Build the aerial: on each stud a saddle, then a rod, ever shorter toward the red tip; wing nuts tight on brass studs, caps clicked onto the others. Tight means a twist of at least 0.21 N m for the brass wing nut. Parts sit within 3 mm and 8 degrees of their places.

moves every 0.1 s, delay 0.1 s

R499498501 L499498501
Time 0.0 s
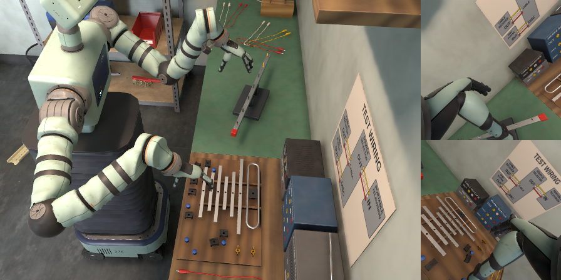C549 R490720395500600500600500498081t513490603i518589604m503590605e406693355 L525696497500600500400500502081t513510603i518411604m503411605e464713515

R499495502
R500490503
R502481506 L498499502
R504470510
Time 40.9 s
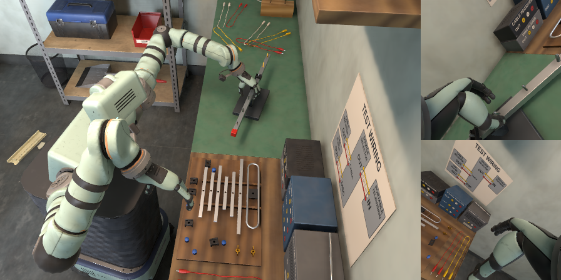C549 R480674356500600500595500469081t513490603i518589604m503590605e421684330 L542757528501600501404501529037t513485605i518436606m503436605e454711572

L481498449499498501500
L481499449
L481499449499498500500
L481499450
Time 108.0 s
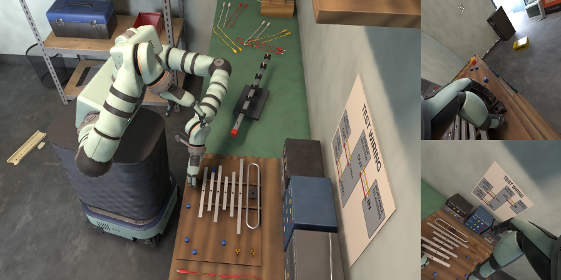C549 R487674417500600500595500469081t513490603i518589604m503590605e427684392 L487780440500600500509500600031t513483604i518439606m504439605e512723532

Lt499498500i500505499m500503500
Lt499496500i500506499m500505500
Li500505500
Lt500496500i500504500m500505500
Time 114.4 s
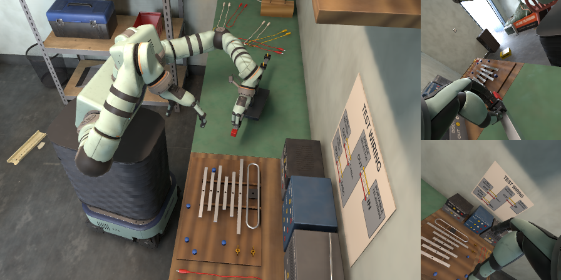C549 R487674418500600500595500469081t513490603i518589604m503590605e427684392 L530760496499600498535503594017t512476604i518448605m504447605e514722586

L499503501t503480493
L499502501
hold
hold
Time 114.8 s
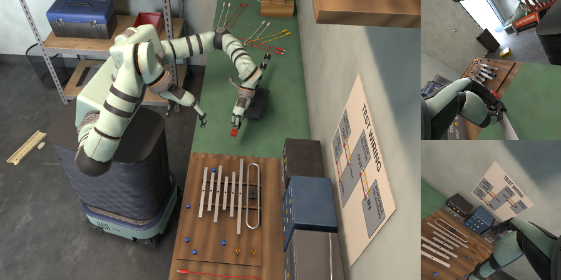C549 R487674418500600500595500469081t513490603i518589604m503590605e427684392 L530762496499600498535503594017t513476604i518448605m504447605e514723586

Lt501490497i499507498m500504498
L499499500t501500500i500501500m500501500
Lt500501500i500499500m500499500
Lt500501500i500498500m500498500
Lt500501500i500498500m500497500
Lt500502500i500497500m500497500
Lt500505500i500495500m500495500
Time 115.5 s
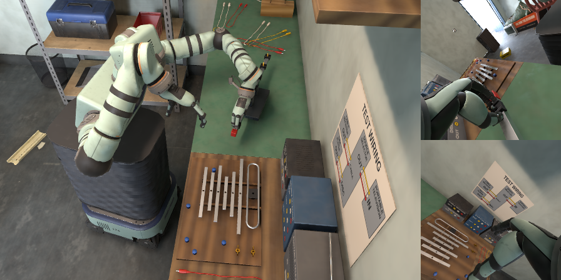C549 R487674418500600500595500469081t513490603i518589604m503590605e427684392 L530762496499600498535502594021t513478604i518445605m504444605e514723586

Lt500506500
Lt500506500
hold
Lt500503501
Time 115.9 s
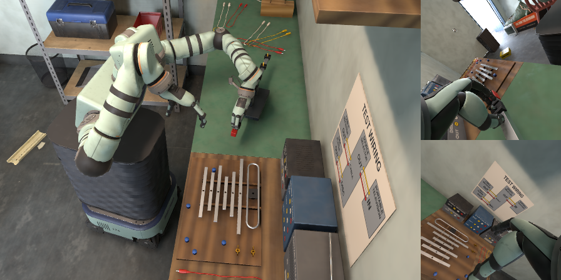C549 R487674418500600500595500469081t513490603i518589604m503590605e427684392 L529762496499600498535502594030t513483604i518440605m504440605e514723586

hold
L499496501
L500492500
L502489495500499500500t500498500
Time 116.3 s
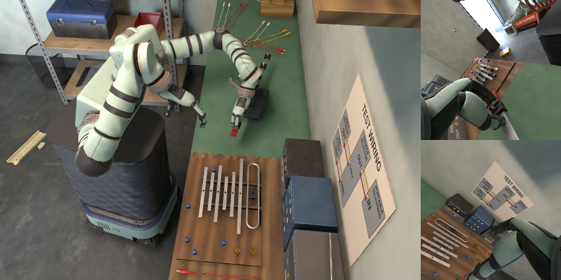C549 R487674418500600500595500469081t513490603i518589604m503590605e427684392 L530761496499600498535502594033t513486605i518440605m504440605e514723586

L505487488500497500500t500497500
L509489479500496500500t500503500i499493500m500494500
L514494470500494500500t500507500i499490500m500490500
L518499462501493499500
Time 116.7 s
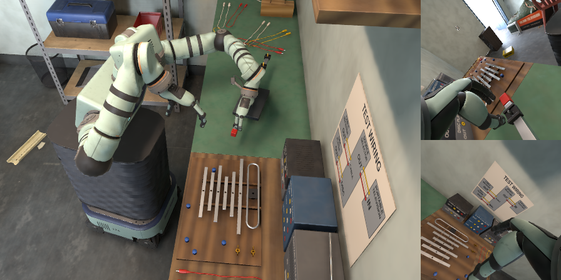C549 R487674418500600500595500469081t513490603i518589604m503590605e427684392 L533757489498600498530502595037t513486605i518436605m504436606e516721580

L519503458501492499500i500496500
L519509458500492499500e503503454
L519515459500492498500
L517520462500492498500
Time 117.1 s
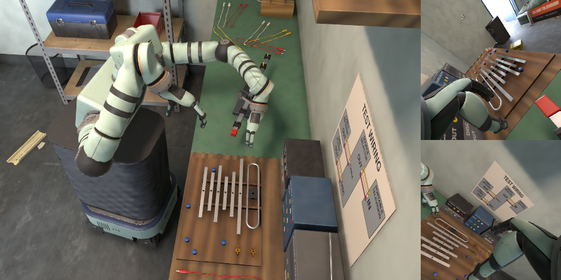C549 R487674417500600500595500469081t513490603i518589604m503590605e427684392 L542760471498600500519501598048t513491605i517430605m504430606e518721562

L515523467500493499500
L512520475500495499500
L508514484500496498500
L503507492
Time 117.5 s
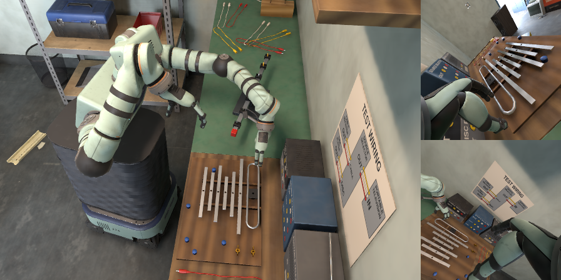C549 R487674417500600500595500469081t513490603i518589604m503590605e427684392 L548770457499600501510499599048t513491605i518430605m504430606e515727542

L500502497
hold
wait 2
L499498502
hold
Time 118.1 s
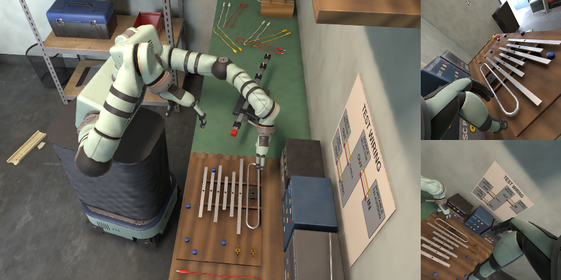C549 R487674417500600500595500469081t513490603i518589604m503590605e427684392 L549771456500600501509499600048t513491605i518430605m504430606e515727541

L499498503
hold
hold
hold
B501496500
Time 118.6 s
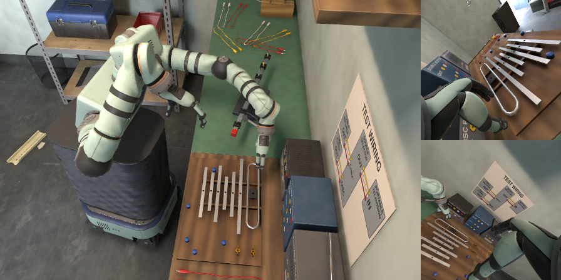C549 R487674417500600500595500469081t513490603i518589604m503590605e427684392 L549771456500600501509499600048t513491605i518430605m504430606e515727541

B503484500
B506469500
B508458500
B510452500
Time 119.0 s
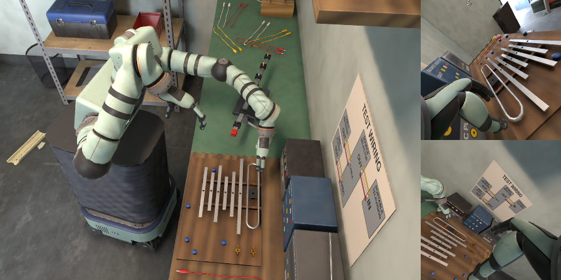C549 R486673413500600499595500469081t513490603i518589604m503590605e426684385 L548771451500600500509500600048t513491605i518430605m504430606e514727534

L498498499 B510452500
B508459500
B505472500
B502488500
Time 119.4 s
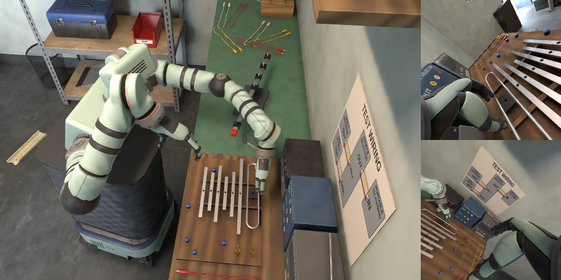C549 R484674388500600501595501469081t513490603i518589604m503590605e424684365 L546771428500600501509499600048t513491605i518430605m504430606e512727514

hold
hold
hold
hold
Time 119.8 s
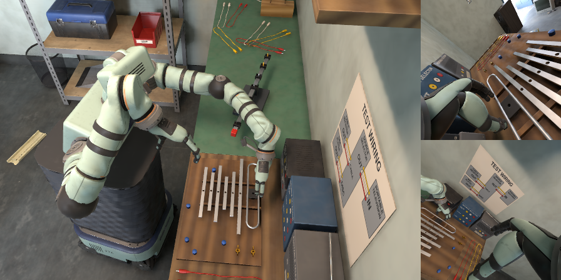C549 R483673389500600500595500469081t513490603i518589604m503590605e424684362 L545771427500600500509500600048t513491605i518430605m504430606e512727512

hold
hold
hold
L495500503
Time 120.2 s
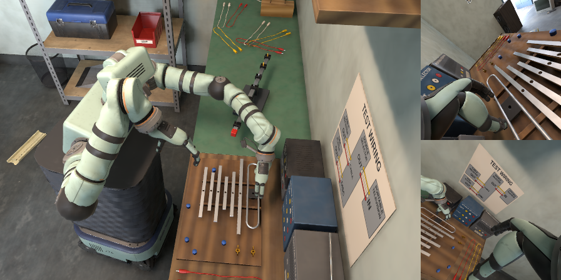C549 R483674387500600501595500469081t513490603i518589604m503590605e423684362 L545771425500600501509499600048t513491605i518430605m504430606e512727511

L491503501
L489508501499500500500
L490512502
L494514502
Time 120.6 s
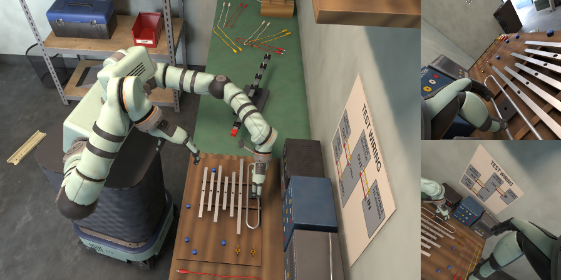C549 R483674387500600500595500469081t513490603i518589604m503590605e424684362 L542773426500600500509500600048t513491605i518430605m504430606e512728513

L498513502
L499509501
L499505501
hold
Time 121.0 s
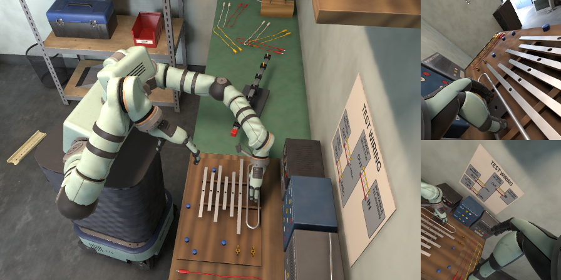C549 R483674387500600500595500469081t513490603i518589604m503590605e424684362 L541779426500600500509500600048t513491605i518430605m504430606e512732514

hold
Lt500497500i500502500m500503500
Lt500494500i500505500m500505500
L498499501m500505500
Lt500495500i500505500m500506500
